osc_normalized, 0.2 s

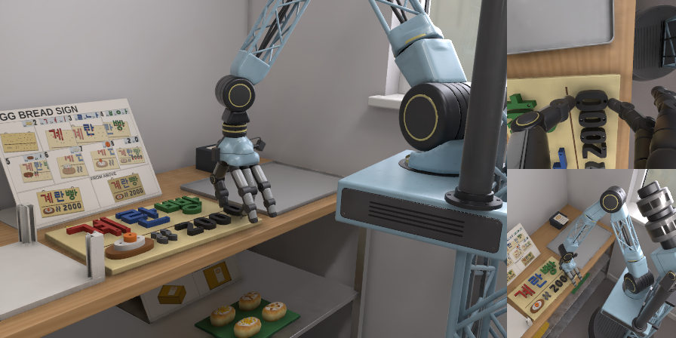R 535 64 51, 0 -2 -100, -97 23 0, 56, tips 0 -40 175, 30 108 169, 0 39 178, -30 107 169. Camera -266 1140 490, 55 -80 -25, -82 -58 3

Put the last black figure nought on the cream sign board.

[0.002, 0.005, -0.034, 0.000, 0.000, 0.000, 0.46, 0.000, 0.000, 0.000, 0.000, 0.000, 0.000, 0.000, 0.000, 0.000, 0.000, 0.000, 0.000]
